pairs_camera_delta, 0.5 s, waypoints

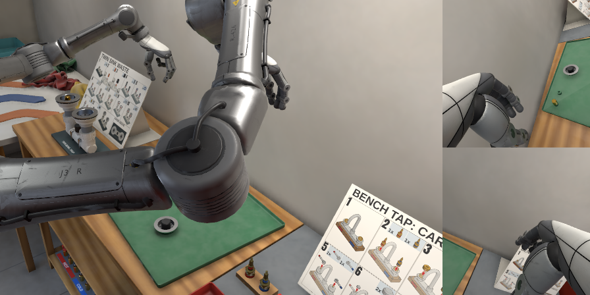R 62 -90 844, -5 86 51, 88 -20 42, 104, tips 9 -10 133, 25 112 135, 7 113 135, -11 113 131. L -223 -253 1441, -6 86 51, -100 -8 1, 28, tips 15 -29 135, 26 -73 135, 7 -73 135, -11 -44 71. Base. Camera 843, 5 -86 -51

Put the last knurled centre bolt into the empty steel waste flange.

R: position x=+0 y=+0 z=+0 | L: position x=+92 y=+76 z=-23 rotation rx=+0.7 ry=-9.3 rz=-6.1 grip=+1 thumb thumb_x=-1 thumb_y=+0 thumb_z=+0 index index_x=+0 index_y=-1 index_z=+0 middle middle_x=+0 middle_y=+0 middle_z=+0 ring ring_x=+0 ring_y=+0 ring_z=+0 | base forward=+0 left=+0 turn_left=+0.0
